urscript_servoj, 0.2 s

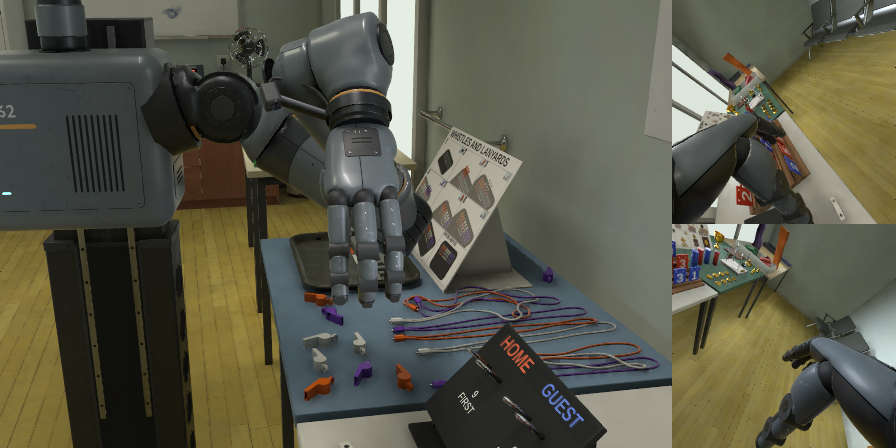R joints 71 66 -41 118 -113 94 -119, 493 -95 346, 0 0 -100, 100 0 0, 96, tips 17 -13 122, 29 106 123, 6 107 125, -18 107 121. L joints 5 53 22 138 57 -103 28, 456 361 316, 0 0 -100, -100 0 0, 96, tips 17 13 122, 29 -106 123, 6 -107 125, -18 -107 121. Torso joints 657. Base. Camera 1085 304 558, -95 7 -30, 8 100 -1
servoj([1.2320, 1.1437, -0.7182, 2.0545, -1.9636, 1.6399, -2.0713]) # right
rq_move(0) # right
set_thumb([0.017, -0.013, 0.122]) # right
set_index([0.029, 0.106, 0.123]) # right
set_middle([0.006, 0.107, 0.125]) # right
set_ring([-0.018, 0.107, 0.121]) # right
servoj([0.0940, 0.9224, 0.3770, 2.4032, 0.9907, -1.7962, 0.4875]) # left
rq_move(0) # left
set_thumb([0.017, 0.013, 0.122]) # left
set_index([0.029, -0.106, 0.123]) # left
set_middle([0.006, -0.107, 0.125]) # left
set_ring([-0.018, -0.107, 0.121]) # left
set_torso([0.657])
set_base([0.000, 0.000, 0.0000])

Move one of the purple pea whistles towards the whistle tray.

servoj([1.2365, 1.1415, -0.7179, 2.0593, -1.9624, 1.6464, -2.0656]) # right
servoj([0.0883, 0.9189, 0.3878, 2.4071, 0.9946, -1.7990, 0.4835]) # left
set_base([0.001, 0.000, 0.0243])
